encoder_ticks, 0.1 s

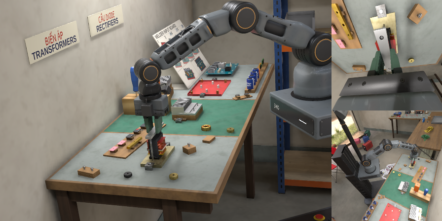R joints -3 56 61 -1 64 -52, 655 28 107, 0 -1 -100, -82 58 0, 19. Torso joints 501. Base. Camera 948 1360 644, -23 -91 -33, -95 28 -10
2015,2681,2739,2041,2774,1462,19,501,0,0,2048

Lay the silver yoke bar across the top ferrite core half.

2015,2686,2741,2041,2767,1462,11,501,0,0,2048
